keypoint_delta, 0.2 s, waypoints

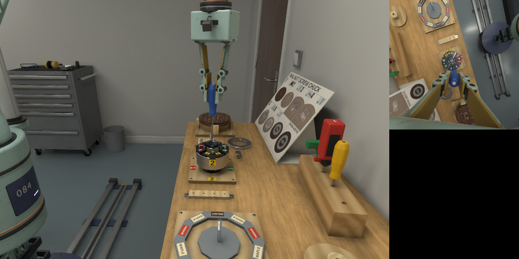R 59 187 753, 0 100 0, -88 0 48, 25. Camera 432, 0 38 93, 100 0 0

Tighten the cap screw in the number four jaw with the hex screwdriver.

R500500500481500519521500481
